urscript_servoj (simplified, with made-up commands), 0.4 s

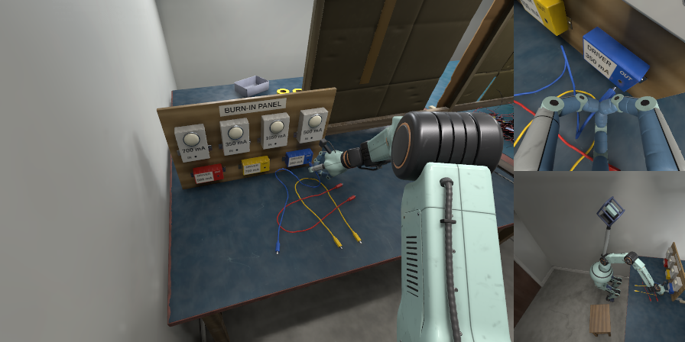R joints 30 40 85 73 46 -7, 623 -199 819, 61 37 -70, 31 -93 -22, 1, tips 0 -8 133, 6 4 129, -7 7 133. Torso joints 152. Base. Head -16 43. Camera 62 187 1408, 70 -20 -68, -28 -96 0
servoj([0.5308, 0.6996, 1.4772, 1.2819, 0.8059, -0.1178])
rq_move(254)
set_thumb([0.000, -0.008, 0.133])
set_index([0.006, 0.004, 0.129])
set_middle([-0.007, 0.007, 0.133])
set_torso([0.152])
set_base([0.000, 0.000, 0.0000])
set_head([-0.2793, 0.7497])

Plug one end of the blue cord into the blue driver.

servoj([0.5229, 0.7225, 1.4193, 1.2559, 0.8197, -0.0879])
rq_move(255)
set_thumb([0.000, 0.000, 0.127])
set_index([0.001, 0.001, 0.126])
set_middle([0.003, -0.002, 0.124])
